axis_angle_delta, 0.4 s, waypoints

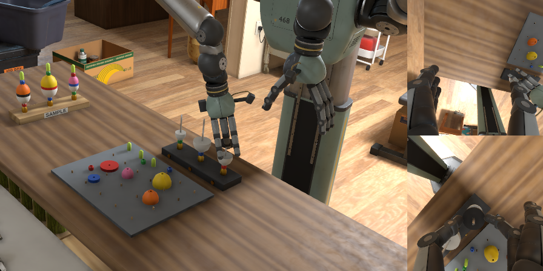R 404 -52 142, -15 21 -97, 81 59 0, 39, tips 0 -31 145, 23 91 138, 0 25 147, -23 90 138. L 527 190 346, 0 0 -100, 0 -100 0, 126, tips 0 76 145, 23 -74 147, 0 -74 147, -23 -74 147. Base. Camera 1559 603 844, -75 -47 -46, -57 82 8

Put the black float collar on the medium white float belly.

right position: 0.0 0.0 -3.4; rotation: 0.58 -0.78 -0.24 0.1; gripper: 2.4; thumb: 0.0 0.4 -0.1; index: 0.0 0.0 0.0; middle: 0.0 -0.7 -0.2; ring: 0.0 0.0 0.0
left position: 0.0 0.0 0.0; rotation: 0.68 0.73 0.02 0.1
base: 0.0 0.0 0.0
